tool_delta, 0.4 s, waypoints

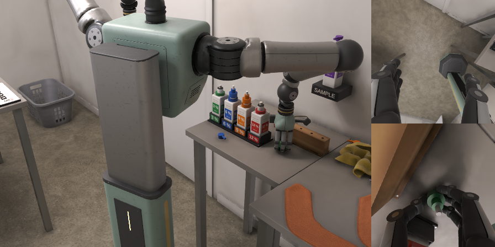R 360 851 1342, 0 100 1, -19 1 -98, 29, tips 0 -19 143, 23 16 144, 0 28 147, -23 16 144. L -259 563 1757, 0 100 0, 85 0 -53, 126, tips 0 76 145, 23 -74 147, 0 -74 147, -23 -74 147. Base. Camera 1720, -2 48 88, 100 3 0

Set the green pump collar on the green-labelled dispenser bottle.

R500500479500500500485t500504499i500502501m500488497r500501501 L500500500500500500500 B500500500
